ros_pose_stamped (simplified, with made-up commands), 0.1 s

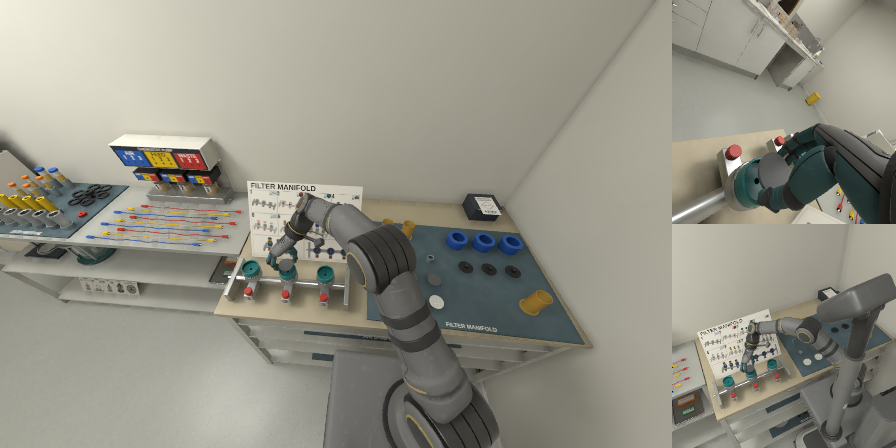R 392 372 951, -2 2 -100, -53 85 2, 42, tips 13 9 105, 18 65 106, 3 64 105. Base. Camera 19 169 1550, 68 8 -73, 11 -99 0
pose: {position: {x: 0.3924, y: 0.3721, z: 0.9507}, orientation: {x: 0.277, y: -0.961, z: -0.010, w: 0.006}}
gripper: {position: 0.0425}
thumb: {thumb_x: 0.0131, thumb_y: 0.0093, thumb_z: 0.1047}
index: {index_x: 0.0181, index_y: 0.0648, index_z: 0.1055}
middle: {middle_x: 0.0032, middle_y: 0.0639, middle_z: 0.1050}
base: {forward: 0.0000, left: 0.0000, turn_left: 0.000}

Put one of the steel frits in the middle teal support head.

pose: {position: {x: 0.3925, y: 0.3716, z: 0.9509}, orientation: {x: 0.277, y: -0.961, z: -0.010, w: 0.006}}
gripper: {position: 0.0278}
thumb: {thumb_x: 0.0128, thumb_y: 0.0123, thumb_z: 0.1045}
index: {index_x: 0.0178, index_y: 0.0629, index_z: 0.1052}
middle: {middle_x: 0.0032, middle_y: 0.0635, middle_z: 0.1047}
base: {forward: -0.0001, left: 0.0000, turn_left: 0.000}
